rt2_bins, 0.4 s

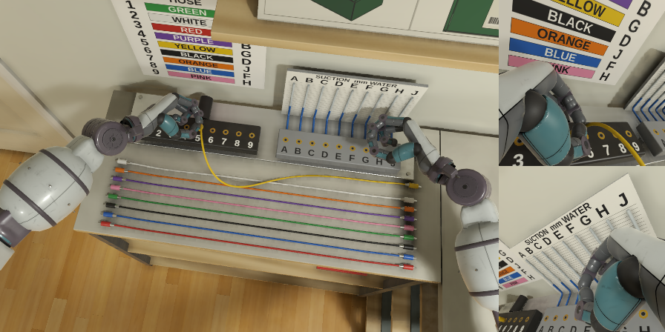R 943 -219 132, -1 92 -39, 100 1 0, 0, tips 23 50 132, 29 66 135, 9 55 85. L 940 205 81, 1 -80 -60, -100 -2 1, 0, tips 24 -48 134, 28 -63 136, 9 -56 78. Base. Camera 478 -9 1094, 34 6 -94, 16 -99 -1

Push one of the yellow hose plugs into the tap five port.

0 128 128 128 128 128 128 255 128 128 128 128 128 128 128 128 128 132 134 128 83 128 127 254 128 128 128 128 128 128 128 128 128 128 128 128
